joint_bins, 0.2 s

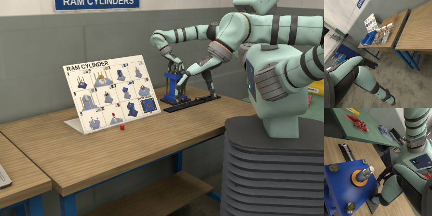R joints 91 87 -86 83 -108 142 -16, 421 -423 157, 1 1 -100, -92 40 0, 10, tips 14 23 90, 16 53 91, 6 37 53. L joints 74 147 -50 132 129 -69 57, 329 436 308, 0 0 -100, -94 -35 0, 81, tips 13 10 103, 18 -89 104, 3 -90 105. Torso joints 204. Base. Camera 345 1296 576, 8 -94 -33, -100 -9 1

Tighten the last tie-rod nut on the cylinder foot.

156 122 97 145 89 142 54 36 128 128 128 128 128 128 128 128 130 128 128 128 128 128 128 128 255 128 128 128 128 128 128 128 128 128 128 128 128 128
